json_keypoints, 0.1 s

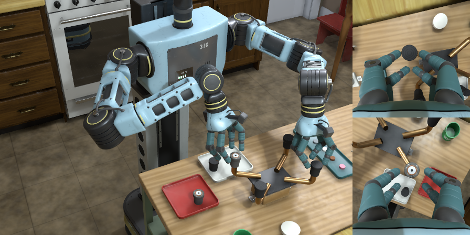R 474 -115 136, 36 11 -93, 29 -96 0, 46, tips 19 -29 131, 19 33 132, -19 32 131, -19 -32 131. L 619 57 133, 29 -8 -95, -32 -95 -2, 35, tips 19 23 131, 19 -28 132, -19 -10 127, -19 10 127. Base. Camera 1159 -713 957, -67 42 -62, 53 85 -1
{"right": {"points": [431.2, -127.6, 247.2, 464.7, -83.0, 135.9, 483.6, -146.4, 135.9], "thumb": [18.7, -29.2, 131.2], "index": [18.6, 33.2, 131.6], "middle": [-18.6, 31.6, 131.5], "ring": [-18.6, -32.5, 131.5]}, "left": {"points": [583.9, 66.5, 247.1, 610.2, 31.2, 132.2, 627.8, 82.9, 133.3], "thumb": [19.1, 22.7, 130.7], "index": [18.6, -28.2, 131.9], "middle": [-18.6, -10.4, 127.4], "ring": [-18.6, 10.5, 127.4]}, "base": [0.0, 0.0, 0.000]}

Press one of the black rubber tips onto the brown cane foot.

{"right": {"points": [431.5, -127.6, 238.6, 467.9, -92.6, 127.3, 481.0, -136.7, 127.3], "thumb": [18.7, -17.2, 131.2], "index": [18.6, 21.2, 131.6], "middle": [-18.6, 18.6, 131.5], "ring": [-18.6, -19.5, 131.5]}, "left": {"points": [584.4, 66.4, 253.5, 603.7, 10.5, 138.1, 635.2, 103.4, 140.2], "thumb": [19.1, 47.6, 131.7], "index": [18.6, -51.2, 130.9], "middle": [-18.6, -45.4, 131.4], "ring": [-18.6, 45.5, 131.4]}}
